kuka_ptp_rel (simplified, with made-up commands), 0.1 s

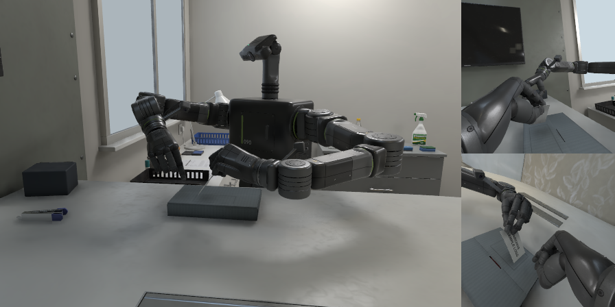R joints 101 14 -95 69 121 -44 -2, 537 115 90, -17 35 -92, 59 79 19, 0, tips 21 44 80, 18 48 125, 6 43 75, -10 40 66, -22 39 59. L joints 82 59 -86 78 -1 65 116, 485 196 117, -21 -84 -50, -47 54 -70, 0, tips 15 -40 123, 23 -49 125, 6 -50 125, -10 -43 56, -22 -42 51. Torso joints 377. Camera 1136 799 346, -74 -64 -21, -66 75 0

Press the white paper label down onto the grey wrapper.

R: PTP_REL {A1 -0.02, A2 -0.17, A3 -0.02, A4 -0.10, A5 -0.05, A6 0.06, A7 0.07}
L: PTP_REL {A1 -0.14, A2 -0.28, A3 0.00, A4 -0.37, A5 0.00, A6 0.09, A7 -0.16}
